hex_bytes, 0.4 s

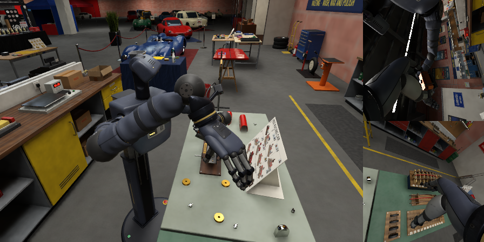R 104 364 390, 0 100 0, 76 0 -65, 96, tips 15 -12 123, 21 106 124, 4 106 125, -13 107 122, -28 104 102. L 81 478 735, -15 2 -99, 88 45 -12, 35, tips 15 -11 124, 16 -77 125, 6 -45 63, -10 -43 56, -22 -42 50. Base. Camera 892, -1 49 87, 100 3 0

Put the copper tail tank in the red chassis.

8008008008008008000008008008008008008008008008008008008008008008006B28F62FD71667F877CD4800800800800800800800800800800800800800800800800800800
